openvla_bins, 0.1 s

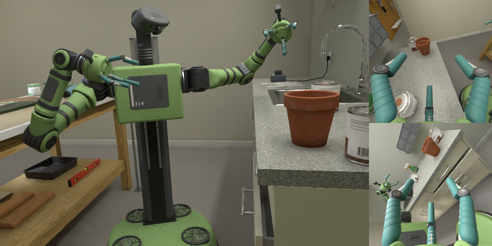R -156 -138 875, 95 26 -17, -30 64 -71, 75. L 358 -310 1068, -28 50 -82, -94 -29 15, 102. Camera 515, -6 -97 -23

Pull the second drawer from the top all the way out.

142 142 129 140 133 134 170 128 128 128 128 128 128 255
